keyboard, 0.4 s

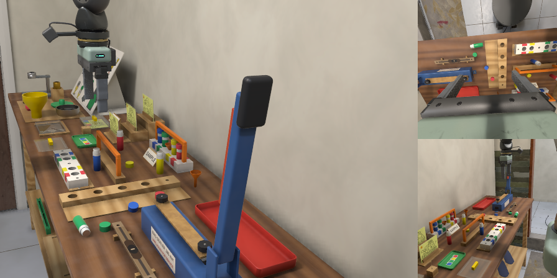R -242 248 945, 0 100 0, -47 0 88, 110. Base. Camera 537, 2 33 94, 100 -5 0

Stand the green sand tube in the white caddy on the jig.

> a1 f20 s12 i4 q8 l1 x34
